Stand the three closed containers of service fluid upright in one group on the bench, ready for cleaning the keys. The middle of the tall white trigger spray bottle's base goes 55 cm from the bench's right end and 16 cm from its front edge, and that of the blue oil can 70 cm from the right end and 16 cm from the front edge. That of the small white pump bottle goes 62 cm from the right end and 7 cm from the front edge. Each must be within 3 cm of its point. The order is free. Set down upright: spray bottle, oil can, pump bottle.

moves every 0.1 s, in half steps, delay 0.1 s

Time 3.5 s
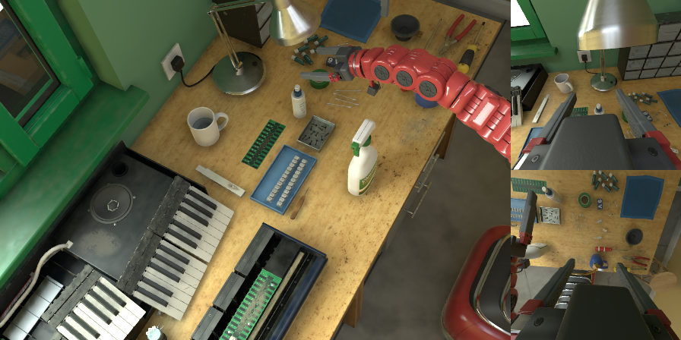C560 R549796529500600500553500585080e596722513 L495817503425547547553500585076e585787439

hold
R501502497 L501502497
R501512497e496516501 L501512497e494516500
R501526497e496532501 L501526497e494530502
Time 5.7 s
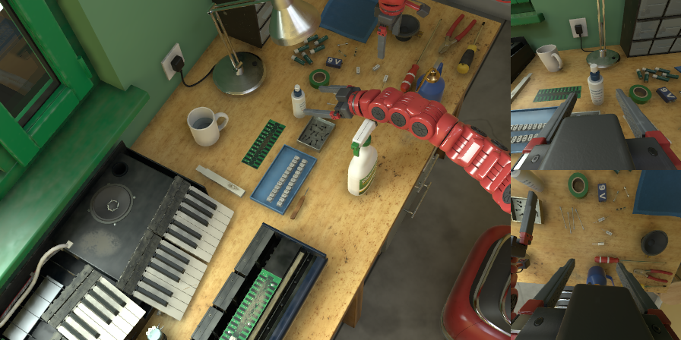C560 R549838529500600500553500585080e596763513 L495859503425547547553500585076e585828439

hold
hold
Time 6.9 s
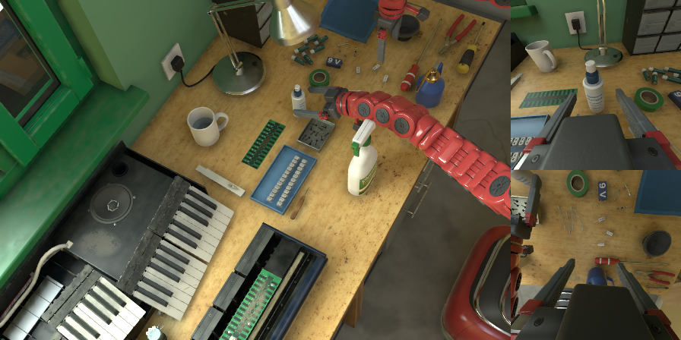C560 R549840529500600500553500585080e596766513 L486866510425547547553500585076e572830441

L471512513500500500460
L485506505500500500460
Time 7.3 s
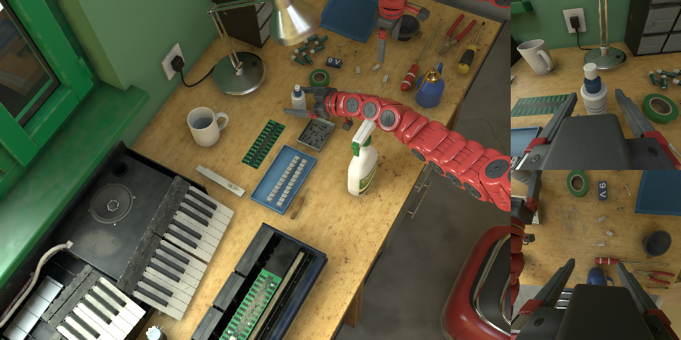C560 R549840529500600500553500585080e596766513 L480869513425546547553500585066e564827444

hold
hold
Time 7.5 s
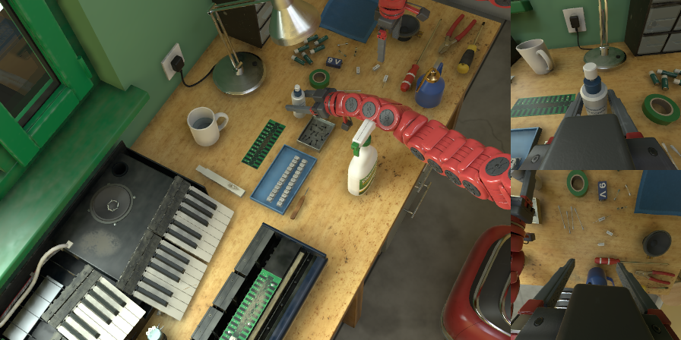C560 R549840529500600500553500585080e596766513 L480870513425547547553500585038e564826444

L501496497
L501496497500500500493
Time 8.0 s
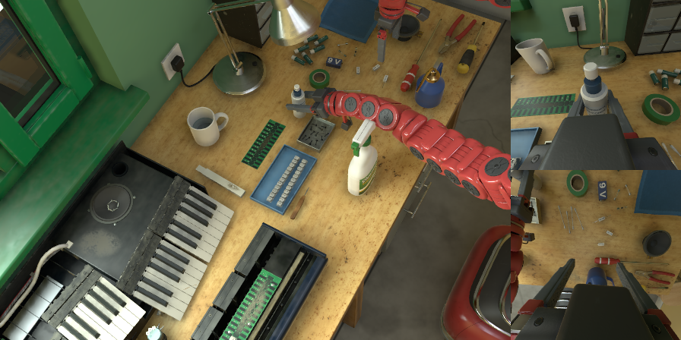C560 R549840529500600500553500585080e596766513 L480870513425547547553500585037e563826444

L501448497
L501430497
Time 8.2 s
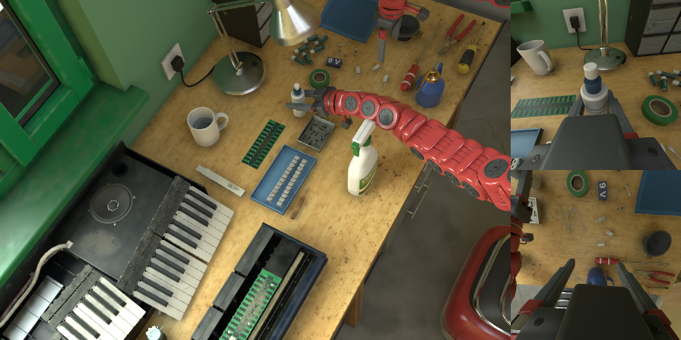C560 R549840529500600500553500585080e596766513 L480868513425547546553500585037e563825444

L502442495
L502468495
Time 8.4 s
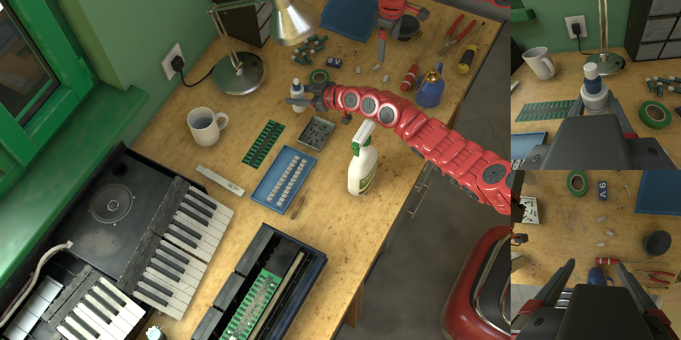C560 R549840529500600500553500585080e596766513 L480861513425547547553500585037e564823443

hold
L500494500503500501500
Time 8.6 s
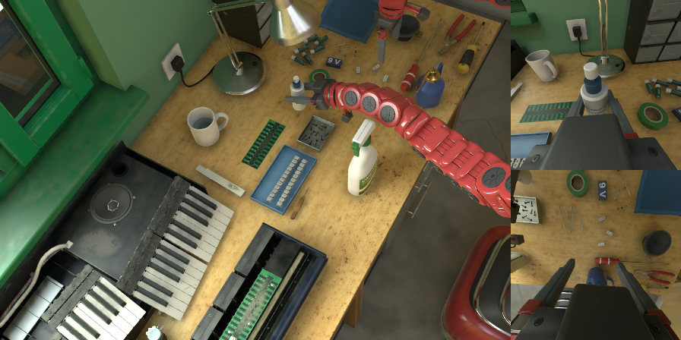C560 R549840529500600500553500585080e596766513 L480859513425547547553500585037e564822443

hold
hold
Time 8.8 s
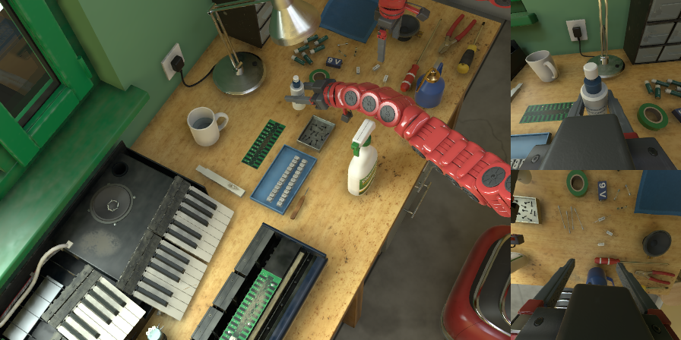C560 R549840529500600500553500585080e596766513 L480859513425547547553500585037e564822443

L519488489501494502500
L536480475501484502500
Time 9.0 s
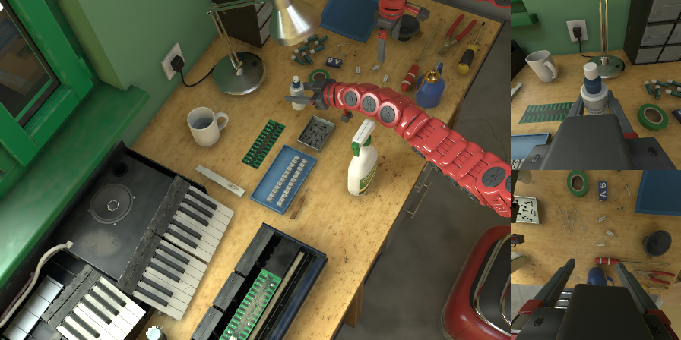C560 R549840528500600500553500585080e596766513 L480859513425547547553500585037e564822443

L562470454500476500500
L576466435498468501500
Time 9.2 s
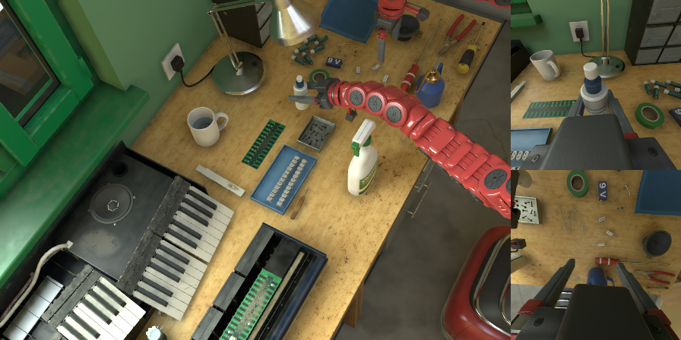C560 R549840529500600500553500585080e596766513 L483857511423546544549499587037e568824443

L590464424498466501500
L596464417499466503500
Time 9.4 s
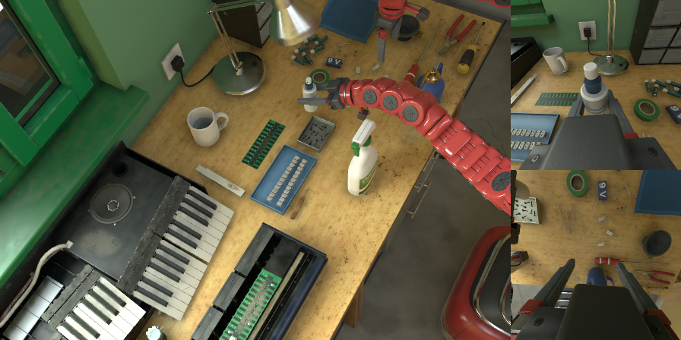C560 R549840529500600500553500585080e596766513 L490854505420547537542499591037e577827444

L597466414499466503500
L598468412498466501500e617510501
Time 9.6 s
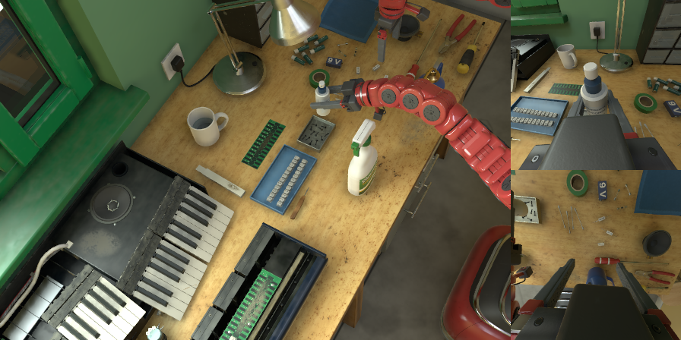C560 R549840529500600500553500585080e596766513 L498851498417547530533499594037e589830445

L600472411498468501500e612504498
L601474413498470501500
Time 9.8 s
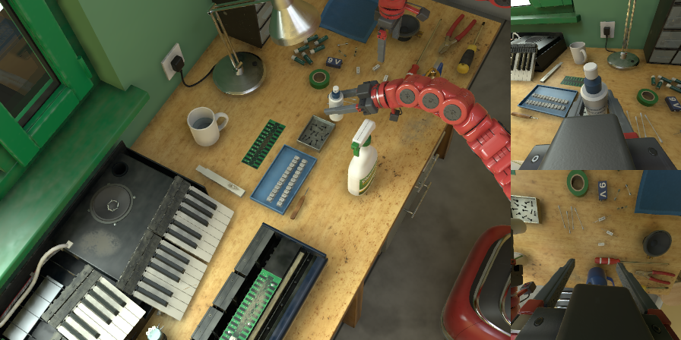C560 R549840529500600500553500585080e596766513 L507849491414546522524499597037e599831445

L603484414500470500500
L602492417500470500500
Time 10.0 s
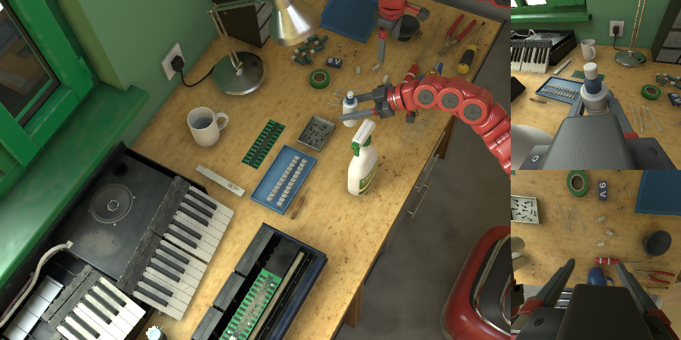C560 R549840529500600500553500585080e596766513 L516847484413547515517500599037e610831444

L602508417498468501500
L596524417498466501500
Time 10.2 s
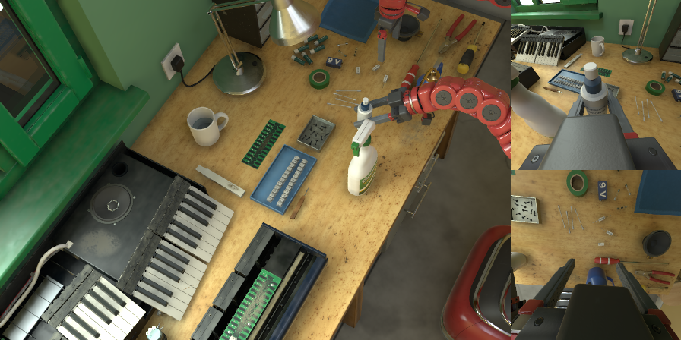C560 R549840529500600500553500585080e596766513 L524847477412547508508499600037e618832442

L583544417498464501500
L567562419500460500500
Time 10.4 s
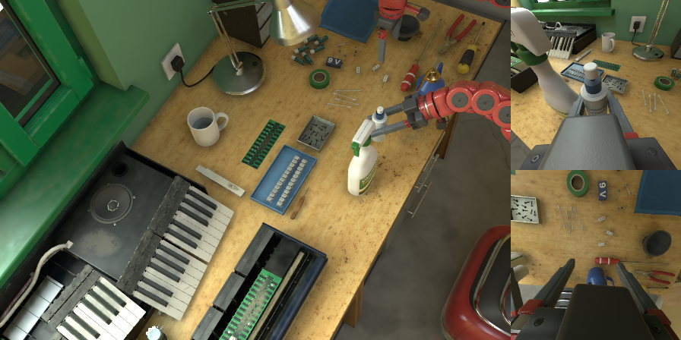C560 R549840529500600500553500585080e596766513 L533849470412547499499499600037e625835439

L545572424500460500500
L528572435500464500500
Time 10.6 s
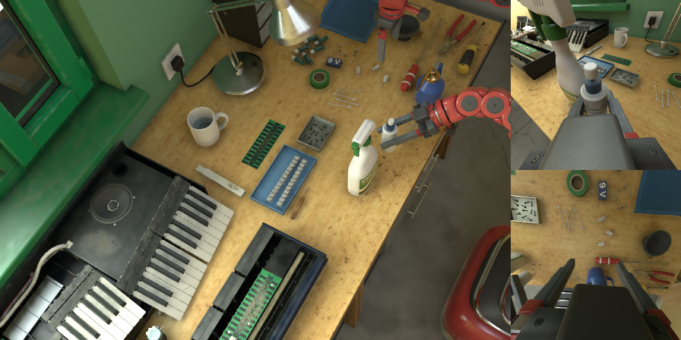C560 R549840529500600500553500585080e596766513 L538855463412547489488499599037e629838436

L514566455500474500500
L507558472499484498500
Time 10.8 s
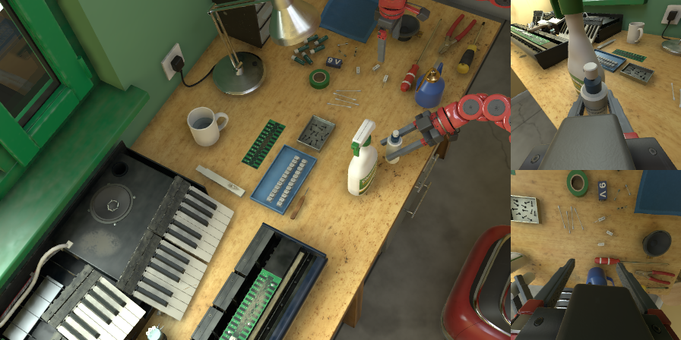C560 R549840529500600500553500585080e596766513 L540861458414546480477499597037e629842434

L502546489
L503532497
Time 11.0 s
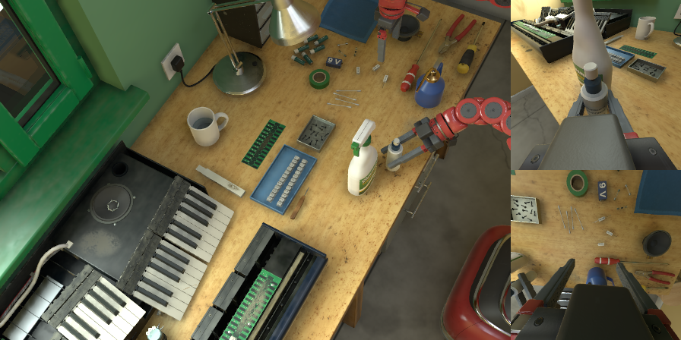C560 R549840529500600500553500585080e596766513 L540867456415546476473500596037e628844433

L502516499
L502506499500500500540
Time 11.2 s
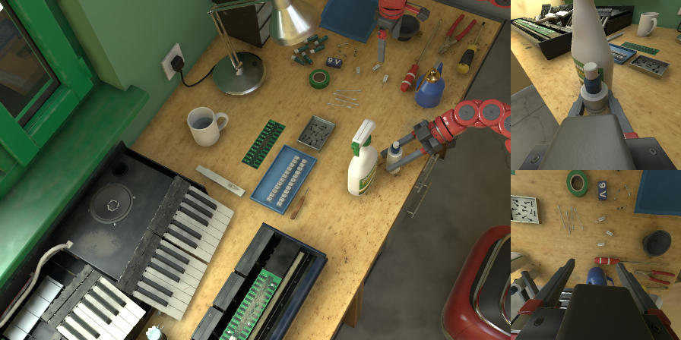C560 R549840529500600500553500585080e596766513 L541870456415547476473500596037e628845433

L501500497500500500540
L501500497500500500540
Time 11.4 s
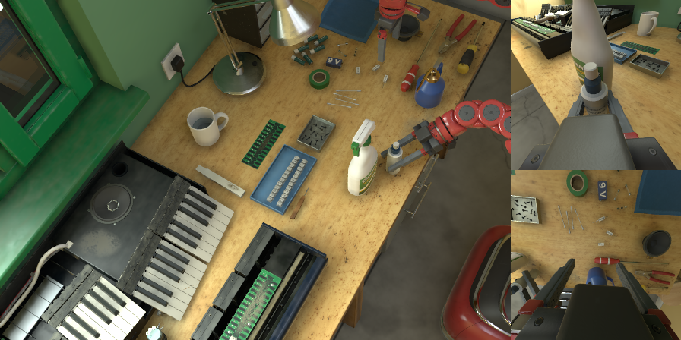C560 R549840529500600500553500585080e596766513 L541870456415546476472500596037e628846433

L499500498502500499540
L499498498502500499527
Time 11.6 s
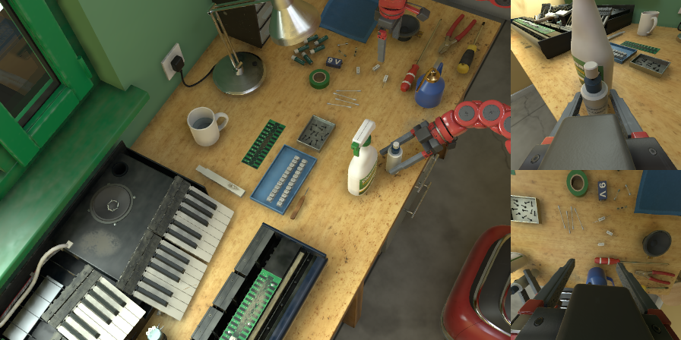C560 R549840529500600500553500585080e596766513 L541870456415547476472500596060e628846433

hold
hold
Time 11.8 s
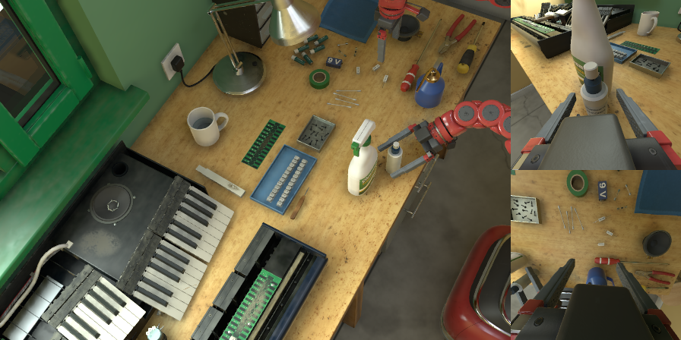C560 R549840529500600500553500585080e596766513 L540870456415547476472500596080e628846433

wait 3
L520486503
L539474509
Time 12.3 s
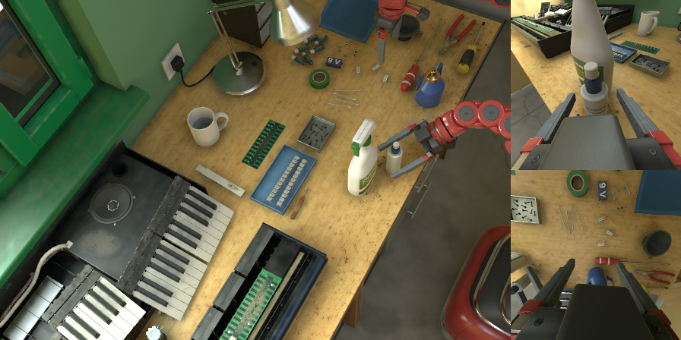C560 R549840529500600500553500585080e596766513 L540870456415547476472500596080e628846433

L553456513500502500500e544476510
L551440512503504501466
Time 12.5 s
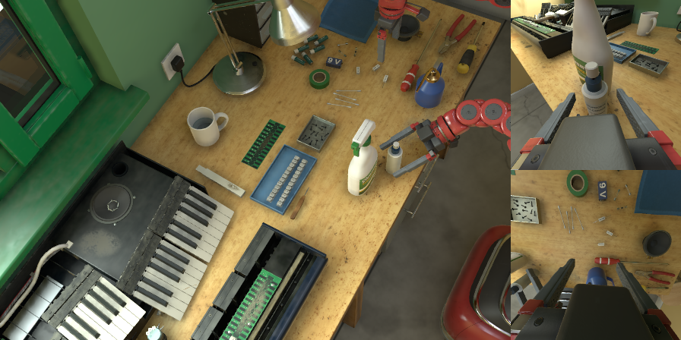C560 R549840529500600500553500585080e596766513 L543868456415547476473500596080e630845433

L534414505503506501500
L515392501503506501500
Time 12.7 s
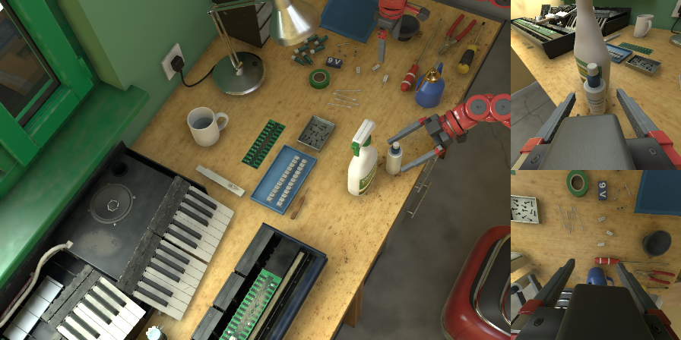C560 R549840529500600500553500585080e596766513 L548864458415547477474499597080e634842434

L487380492
L464380483500502500500
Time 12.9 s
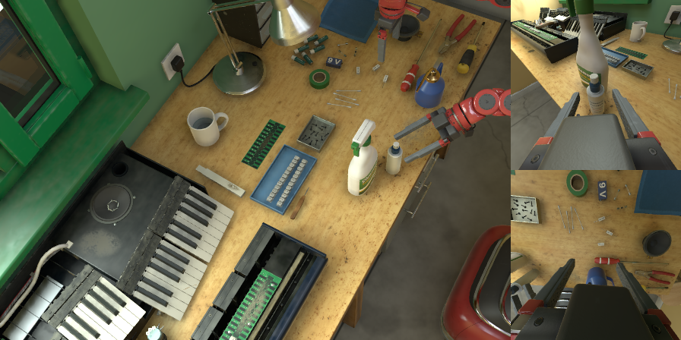C560 R549840529500600500553500585080e596766513 L550855458414547480476498597056e637839434

L444390475e467446539
L435402472498500501500e458448538
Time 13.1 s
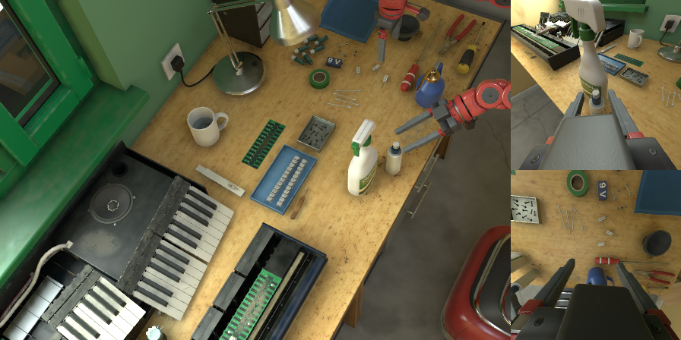C560 R549840529500600500553500585080e596766513 L548845458414548481477498597046e636834438

L437424473496498501500
L450446478494498502500
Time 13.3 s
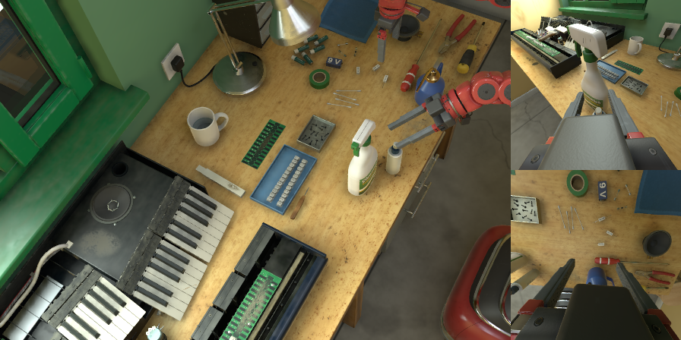C560 R549840529500600500553500585080e596766513 L542836456414548481477498597046e633829441

L469470485
hold
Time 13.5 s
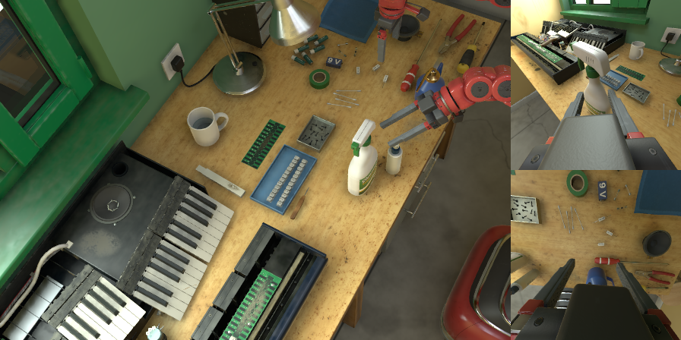C560 R549840529500600500553500585080e596766513 L537831453415548480477500597046e629826444

L499494496
L501496497501500502500
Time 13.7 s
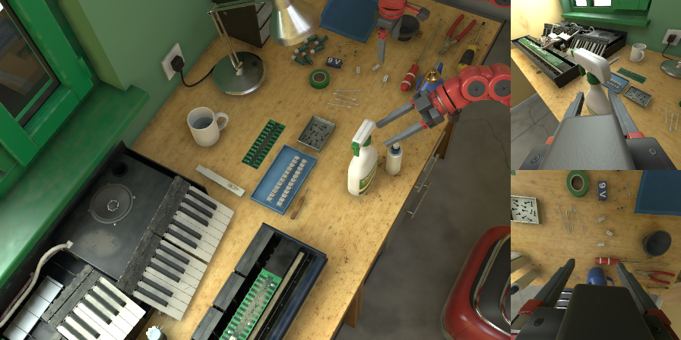C560 R549840529500600500553500585080e596766513 L535830453414547479476501597046e627826444

hold
L497500497
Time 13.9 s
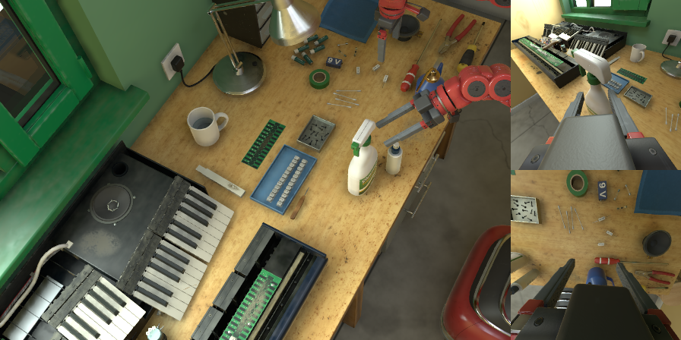C560 R549840529500600500553500585080e596766513 L535829453414547479477500597046e628826444

L483508493
L464516489
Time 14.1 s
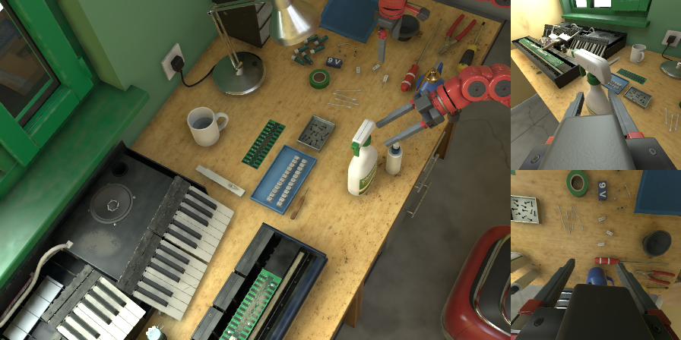C560 R549840529500600500553500585080e596766513 L535830453414547479476500597046e628826444

L448526485
L440530481
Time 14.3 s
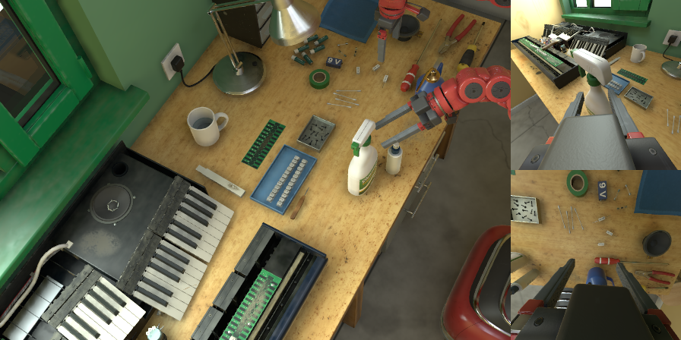C560 R549840529500600500553500585080e596766513 L533831452414547479476500597046e626827444

L440532481
L445530482502500499500
